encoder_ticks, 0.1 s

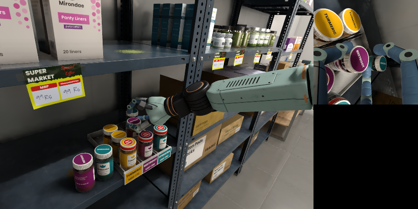R joints -7 -8 108 64 19 -15, 584 137 996, 77 39 -51, 62 -66 43, 45, tips 0 -33 147, 20 12 144, -29 19 147. Torso joints 19. Base. Camera 104 416 1295, 72 -57 -40, -59 -80 8
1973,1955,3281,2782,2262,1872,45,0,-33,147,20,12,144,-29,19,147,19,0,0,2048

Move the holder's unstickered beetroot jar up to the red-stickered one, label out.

1970,1960,3285,2782,2258,1871,30,0,-25,145,20,12,144,-21,9,144,19,0,0,2048
